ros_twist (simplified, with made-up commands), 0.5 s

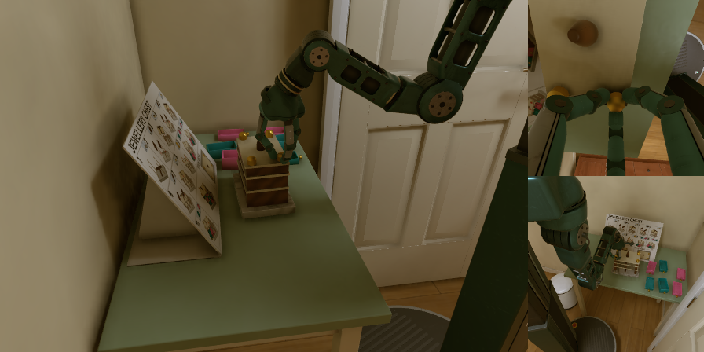R 305 319 953, 0 0 -100, -73 -68 0, 19, tips 0 -17 153, 15 9 153, -16 9 153. Base. Camera -321 776 1331, 73 -48 -49, -55 -83 -1

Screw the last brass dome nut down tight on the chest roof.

twist: {linear: {x: 0.002, y: 0.001, z: 0.002}, angular: {x: -0.01, y: -0.01, z: -1.77}}
gripper: {position: 0.001}
thumb: {thumb_x: 0.000, thumb_y: 0.026, thumb_z: -0.014}
index: {index_x: -0.025, index_y: -0.014, index_z: -0.019}
middle: {middle_x: 0.025, middle_y: -0.016, middle_z: -0.020}
cmd_vel: {linear: {x: 0.000, y: 0.000}, angular: {z: 0.000}}
